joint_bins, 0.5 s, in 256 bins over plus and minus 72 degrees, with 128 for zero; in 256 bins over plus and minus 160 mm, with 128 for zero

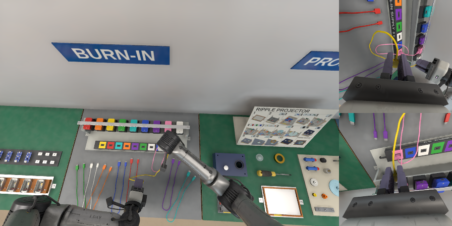R joints 9 6 -50 102 11 -103 55, 321 5 179, 1 0 -100, 4 100 0, 11. L joints 8 42 -102 124 -47 -90 -4, 157 147 184, 74 -1 -67, 64 -29 71, 15. Torso joints 619. Base. Head 0 69. Camera 216 0 942, 36 0 -93, 0 -100 0

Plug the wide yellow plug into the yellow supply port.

128 128 128 128 128 128 128 0 136 128 114 120 103 119 87 0 127 128 128 128 128 128
